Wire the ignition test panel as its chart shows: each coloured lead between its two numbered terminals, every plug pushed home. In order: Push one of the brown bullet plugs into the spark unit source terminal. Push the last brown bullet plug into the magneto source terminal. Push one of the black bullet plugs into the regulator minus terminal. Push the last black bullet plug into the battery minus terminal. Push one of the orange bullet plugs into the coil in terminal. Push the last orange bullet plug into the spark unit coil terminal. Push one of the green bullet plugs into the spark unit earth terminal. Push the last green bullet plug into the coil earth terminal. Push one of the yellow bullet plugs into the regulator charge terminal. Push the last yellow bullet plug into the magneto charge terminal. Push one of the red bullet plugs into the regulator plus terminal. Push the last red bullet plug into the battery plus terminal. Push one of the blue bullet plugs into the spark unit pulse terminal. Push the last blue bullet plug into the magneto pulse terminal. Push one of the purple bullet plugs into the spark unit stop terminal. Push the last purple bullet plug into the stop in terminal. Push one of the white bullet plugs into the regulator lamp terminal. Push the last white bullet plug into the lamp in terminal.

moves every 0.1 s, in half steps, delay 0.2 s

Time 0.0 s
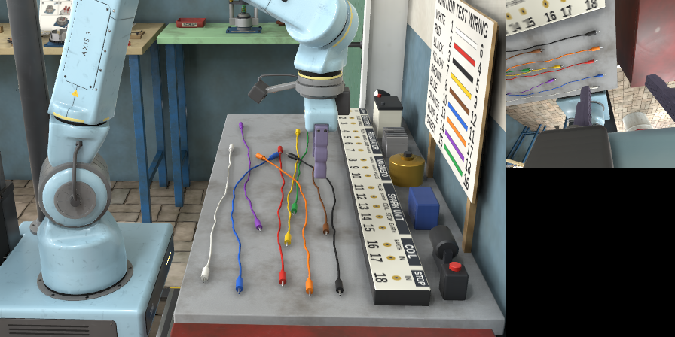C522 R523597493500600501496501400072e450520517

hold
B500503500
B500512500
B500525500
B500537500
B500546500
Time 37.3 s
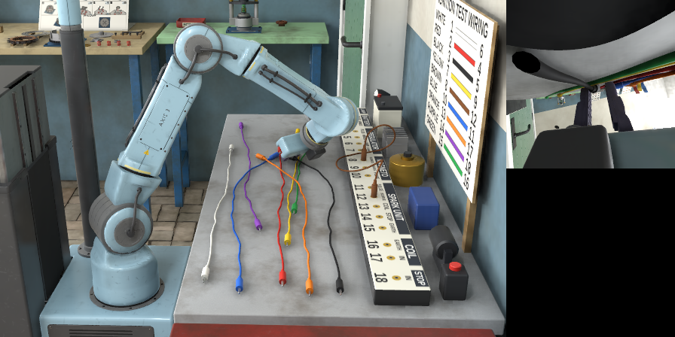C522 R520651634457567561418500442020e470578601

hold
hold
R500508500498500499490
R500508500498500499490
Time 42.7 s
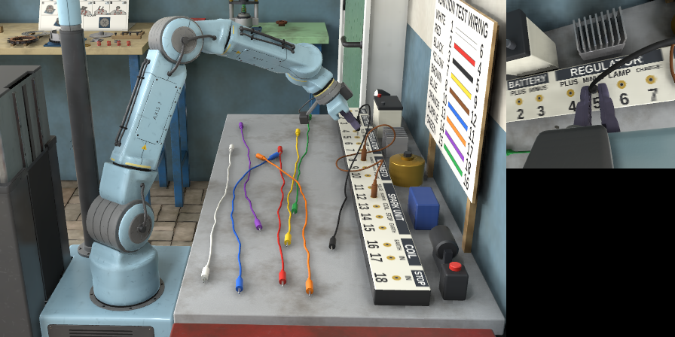C522 R561638650566575498496500400011e456578617

R500512500
R500514500
hold
hold
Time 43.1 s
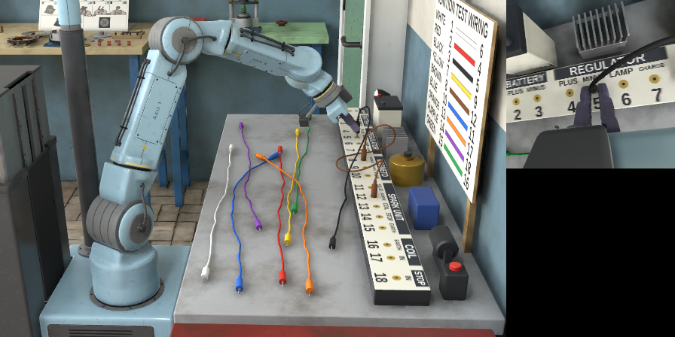C522 R560640651566575498496501400011e457578617

R501504498
hold
hold
R501508498
R501514498
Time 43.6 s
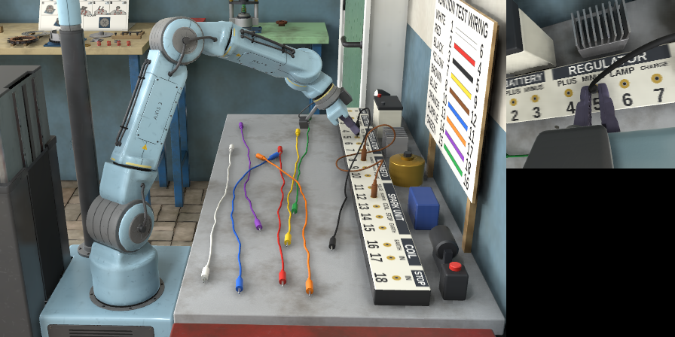C522 R560641651566575498496500400011e457578618

R501520498
R501524498
R501524498
hold
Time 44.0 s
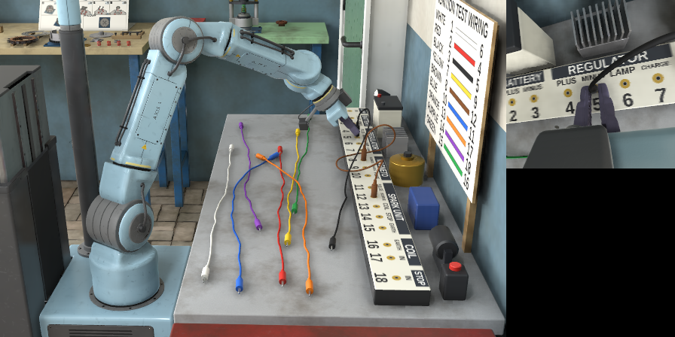C522 R560642651567574498496501400011e457578618

R501516498
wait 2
R501510498
R501504498
R501500498
R501498498
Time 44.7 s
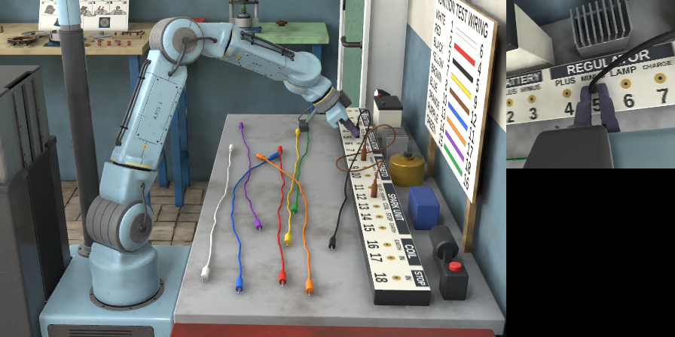C522 R561643651567574498496500400011e457578618

hold
hold
R501498498500500500510
hold
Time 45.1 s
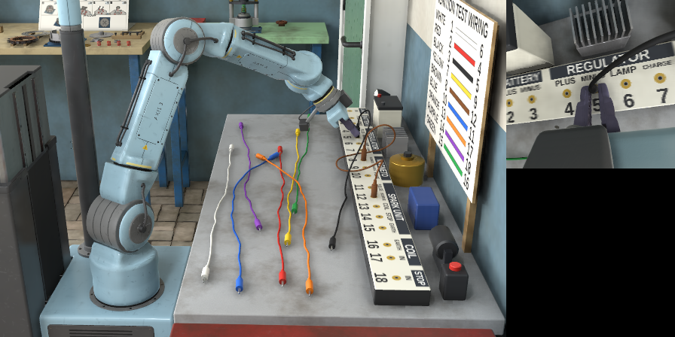C522 R561643651566575498496500400011e457578618

hold
hold
R498498499
R497498501
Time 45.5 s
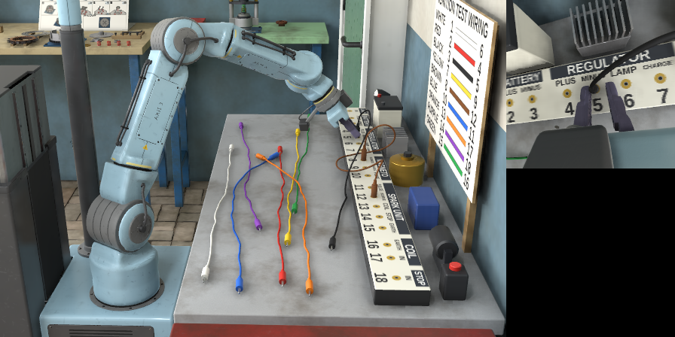C522 R561643651566575498496500400021e457578618

R491496504
R479490505
R466474505
R455456504
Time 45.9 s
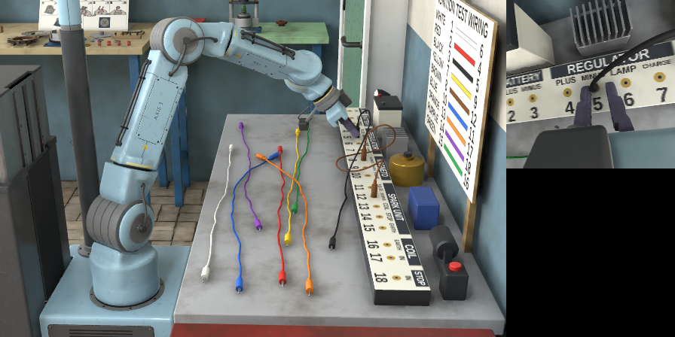C522 R560642651566575498496500400021e457578618

R447440502495496504500
R442430499489490512500
R443428488484484521500
R447432468481482524500
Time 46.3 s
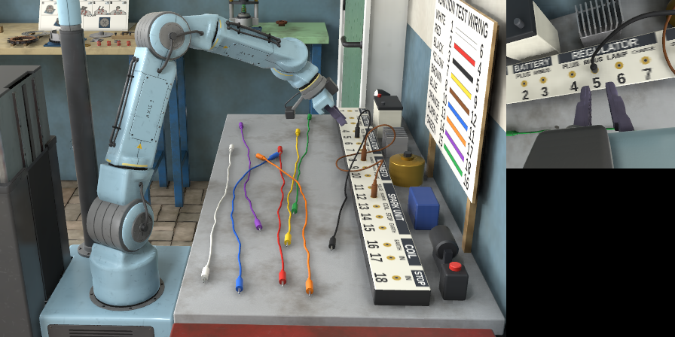C522 R550633652565576498497499400021e449574613

R457450444480480526500
R469468422482478526500
R484484410482480526500
R491496405480480526500
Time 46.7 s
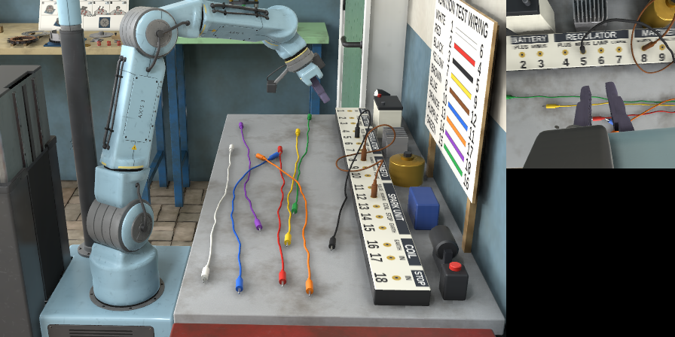C522 R539619644552585495512486402021e444570603

R494500404480480526500
R495502402480480526500
R495502402480480526500
R496500405480480526500
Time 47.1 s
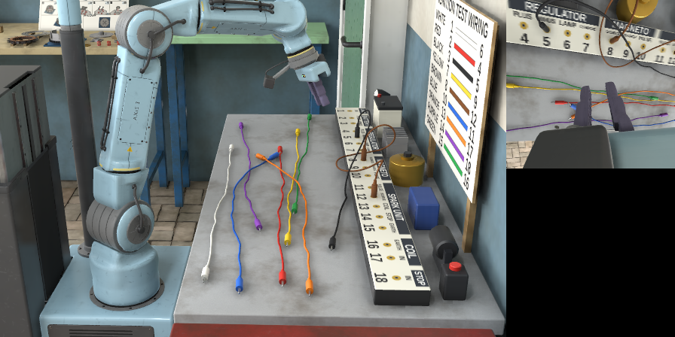C522 R536617624536593489531477408021e443569596

R497500403480480526500
R495500402480478526500
R494500404480478526500
R494500404480480526500
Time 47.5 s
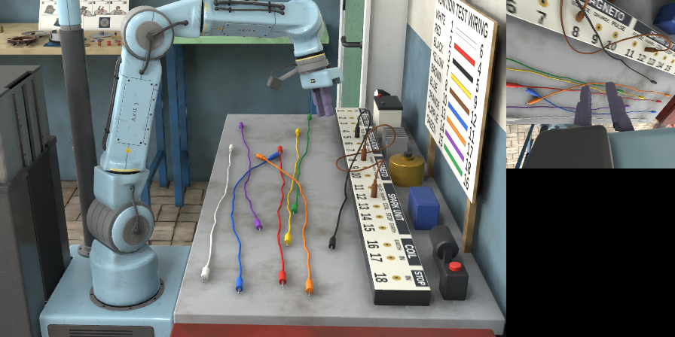C522 R535617603520596479549472418021e446569593

R496502405480480526500
R495500402480480526500
R497500403480480526500e523506503
R495498402480480526500e523506503
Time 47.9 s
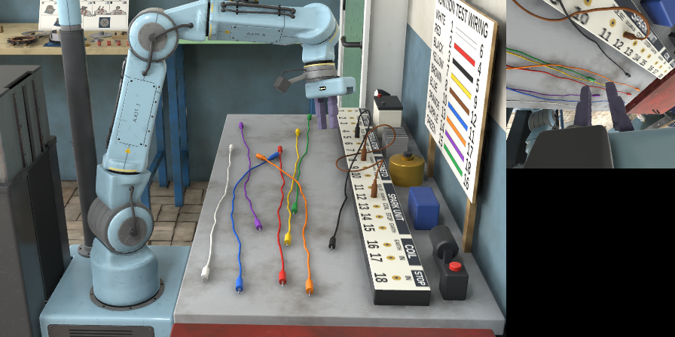C522 R534617582506594467567472432021e449570592

R494498404480478526500
R496500405481480524500
R496506405481480524500
R497518408480478526500
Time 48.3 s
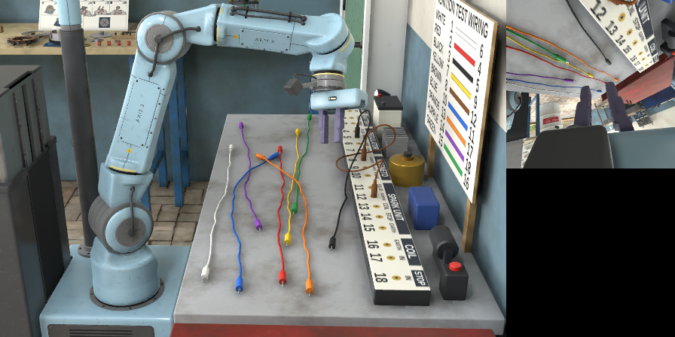C522 R533617560495589454582477447021e455571592

R497538419480478526500
R497562437480480526500
R498576461481480524500
R499578481483482520500
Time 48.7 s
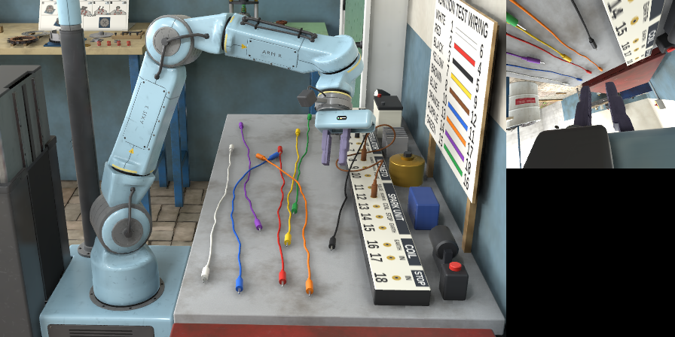C522 R533621540487579440592488464021e460573590

R500566496488486514500
R502550501494490508500
R501530503496496503500
R499514502
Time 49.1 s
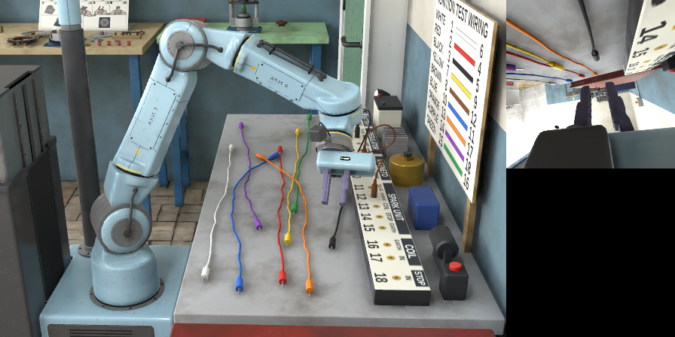C522 R532637534484569429597499477021e466575592

R500504500500500500500
hold
hold
hold
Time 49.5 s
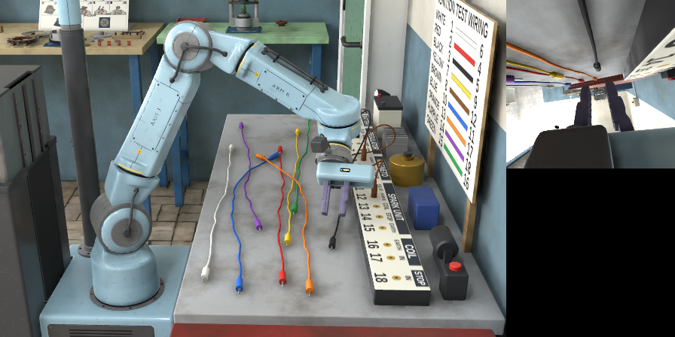C522 R532641535484567428598500479021e468576593

R499508486500498500500
R497518471500496500500
R495524461500496500500
R496528460500496500500
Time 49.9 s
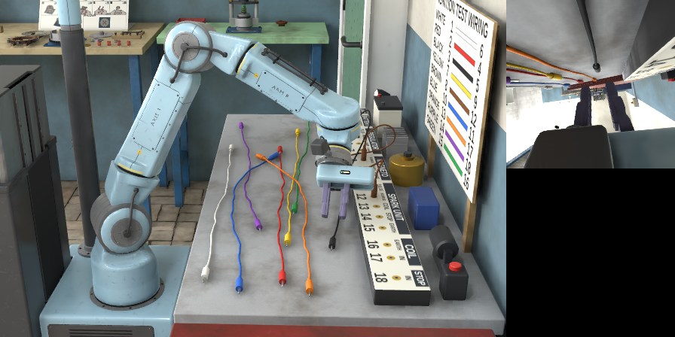C522 R532643532485567427598500480021e468576593

R498530470500496500500
R499526486
R498518495
R499514497
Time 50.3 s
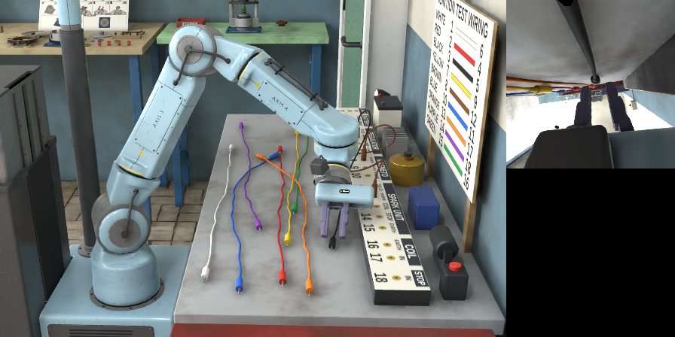C522 R531649525487567427598500483021e471577590

R500508500
R500504500
hold
hold
R500504500500500500479
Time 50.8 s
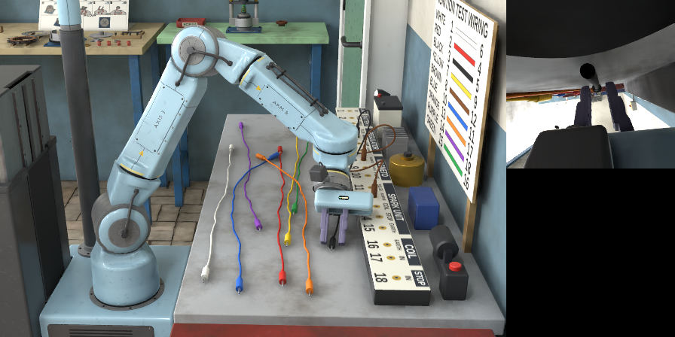C522 R531651525487567427599500483021e472578590

hold
hold
hold
hold
hold
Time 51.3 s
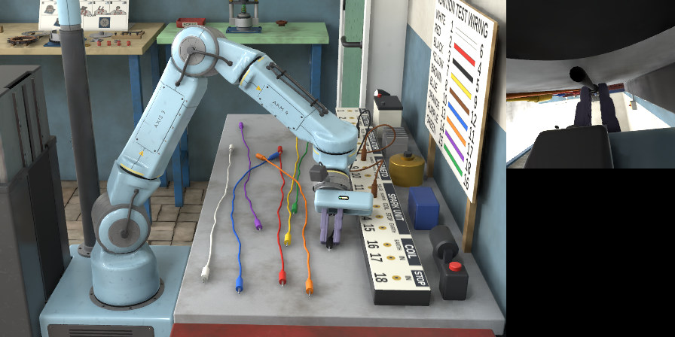C522 R531651525487567427599500483011e472578591

R500496500
R500480500503500499500
R500456504505504496500
R501434512507508490500
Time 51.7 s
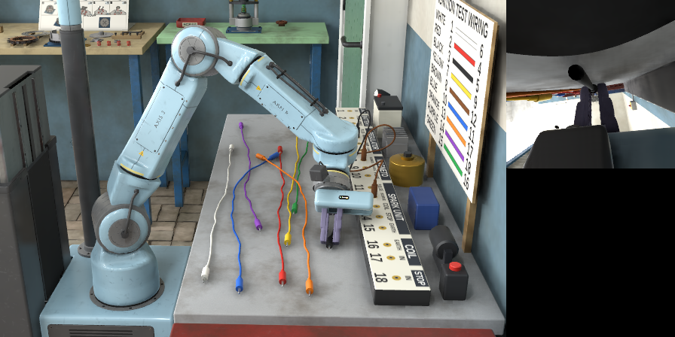C522 R531650525487567427599500483010e472578590

R501416519510512485500
R500406525514516482500
R501410541516518482500
R501424562517518480500
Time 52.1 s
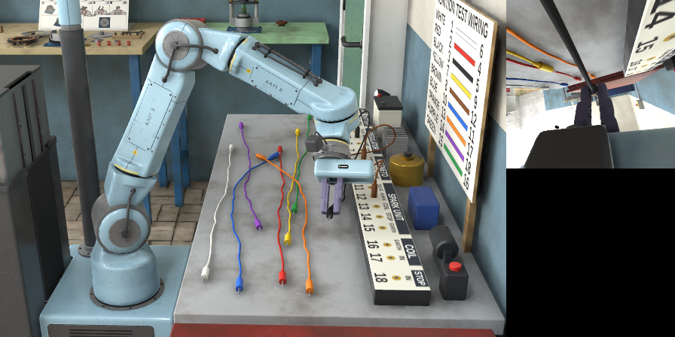C522 R531635528489573432597493476010e465574589

R500444581517518480500
R499466597517520480500
R499482608517520480500
R499492610518518478500
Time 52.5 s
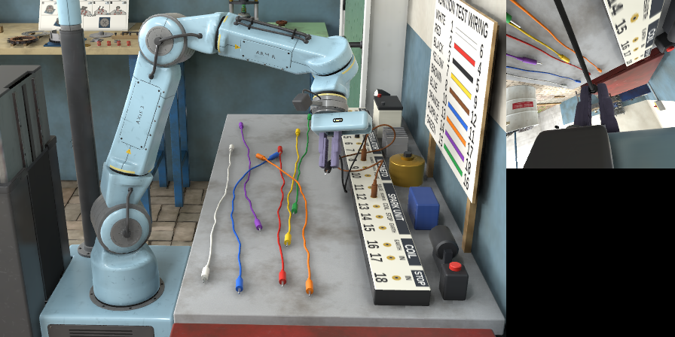C522 R531619543492583444590482461010e456571588

R499496610518518478500
R499496610518520478500
R501498609517518480500
R499496610517518480500
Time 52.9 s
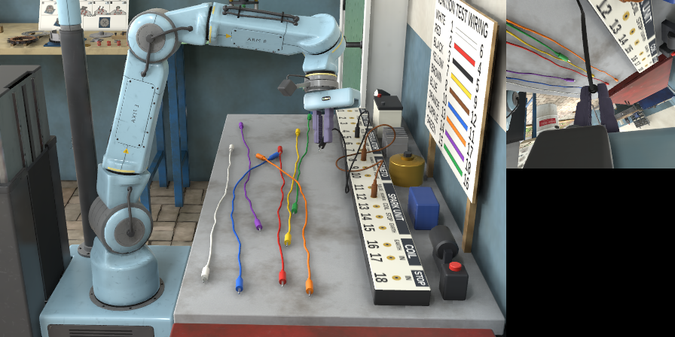C522 R531617567500590456580474446010e450569589

R499494608517518480500
R499494608518518478500
R499496608518518478500
R498494607518518478500
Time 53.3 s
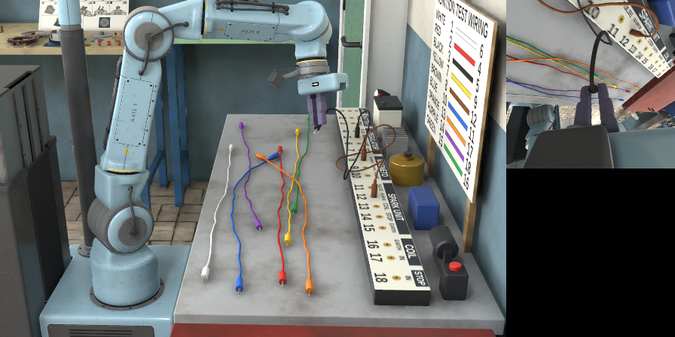C522 R530616591509594468567470432010e446569591

R500494606518518478500e491500522
R500494606518518478500
R499494610517518480500
R499494608517518480500
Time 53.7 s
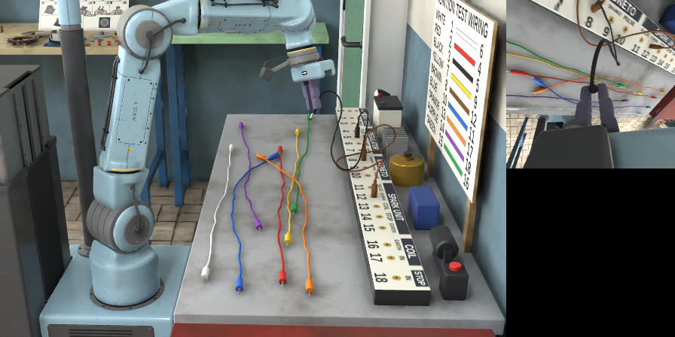C522 R530615615521595479551471419010e444569594

R499494608518518478500
R499494606518518478500
R500494606518518478500
R506496609517518477500
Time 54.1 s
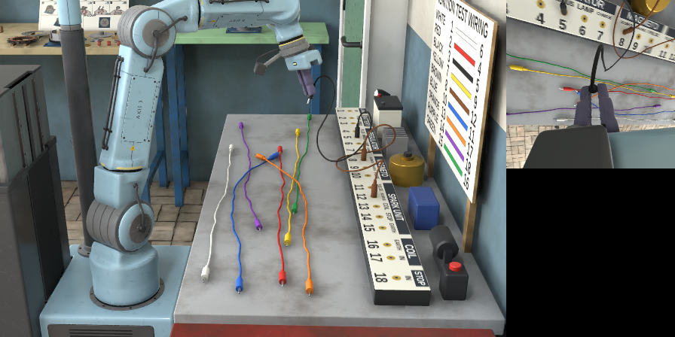C522 R530613639534593487535475410010e444569600

R512496606517518477500
R522498604517518480500
R539508593517518480500
R561522577518518478500
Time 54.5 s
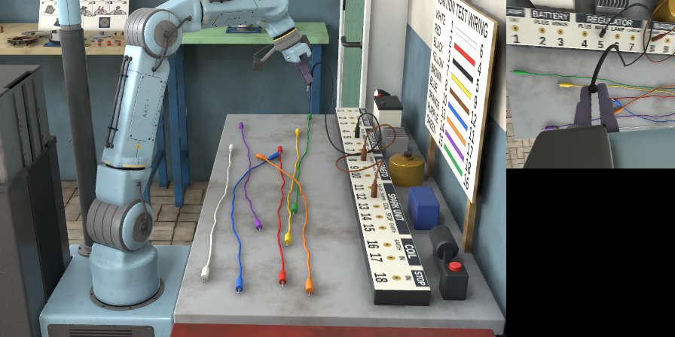C522 R531612662548588493518482403010e446572610

R577536552518518478500
R584552524518518478500
R583560505515514481500
R574564496508508489500
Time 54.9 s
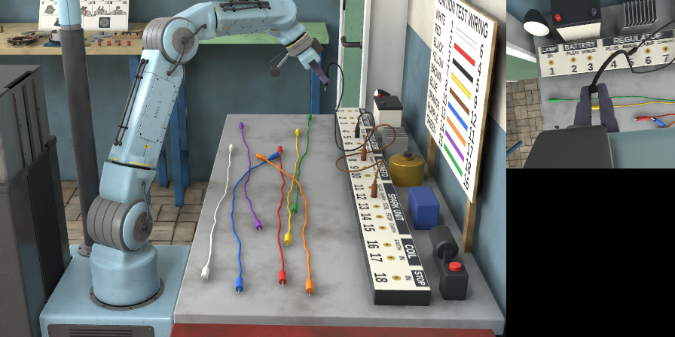C522 R545618677560580496502494400010e453579623

R558558492
R541550495
R521534495
R508522497
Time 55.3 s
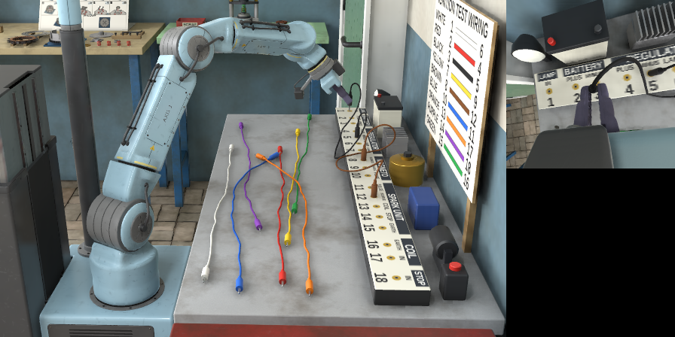C522 R560632678565576497496500400010e461585629

R503512499
R501506498
hold
R501500498
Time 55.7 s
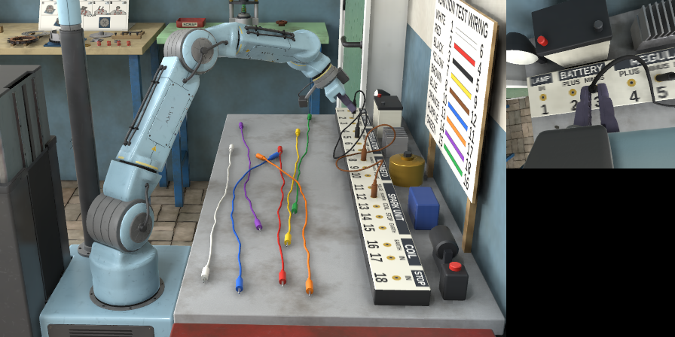C522 R561636678566575497496499400010e463587631

hold
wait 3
R499506502
R498514504
R501514503
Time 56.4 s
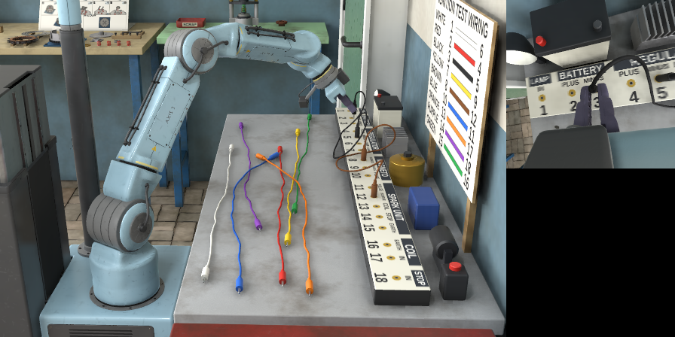C522 R562636677565576497496499400010e463587631

R502510501
R500510500
R500512500
R500512500
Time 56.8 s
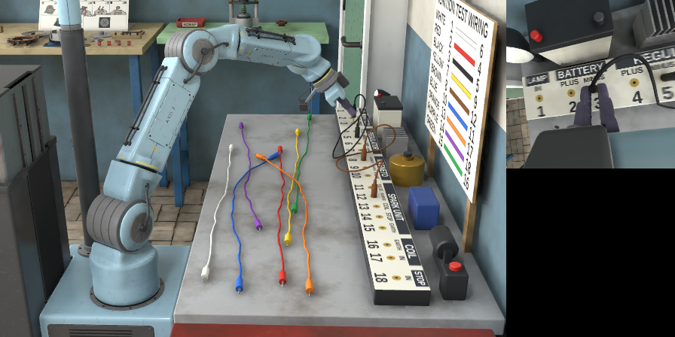C522 R562639678565576497496499400010e463587631

R500512500
hold
hold
hold
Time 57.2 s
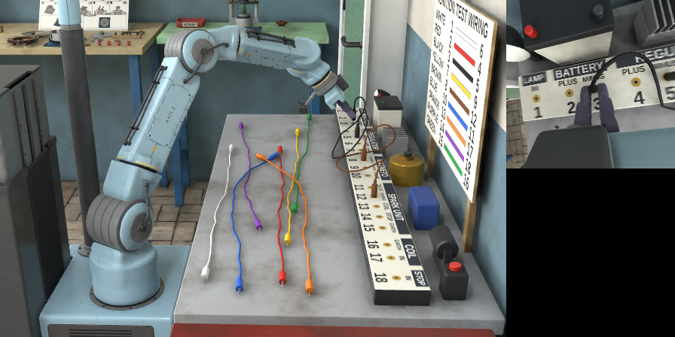C522 R561640678566575497496499400010e463587632

R500508500
R500514500
R500520500
R500524500
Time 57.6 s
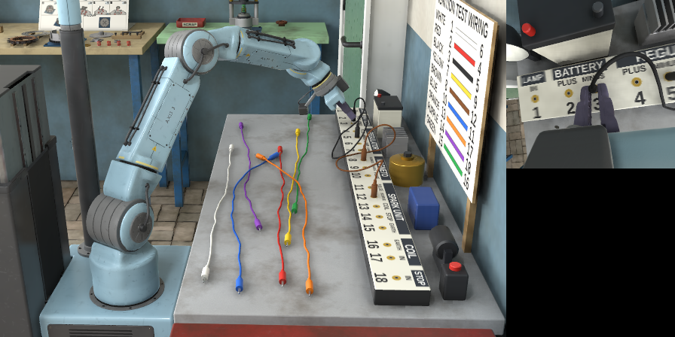C522 R561641678566575497496499400010e463587632

R500524500501500503500
R500520500
hold
hold
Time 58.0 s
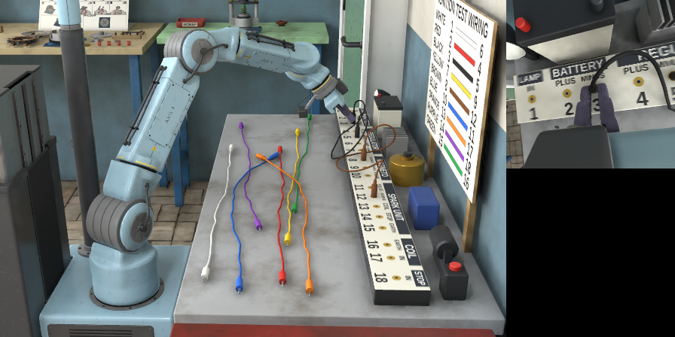C522 R561643678567574498496500400010e463587632

R500510500
R500504500
R500500500
R500498500
hold
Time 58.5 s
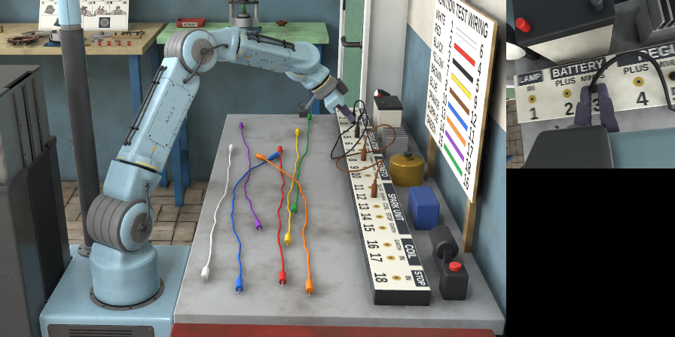C522 R561643678566575498496500400010e463587632

hold
R500498500500500500510
hold
hold
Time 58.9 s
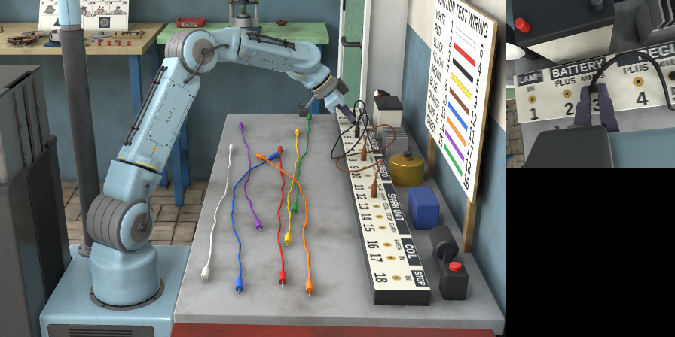C522 R561643678566575498496500400011e463588632

hold
R499500502
R498500504
R490496506
R481490506
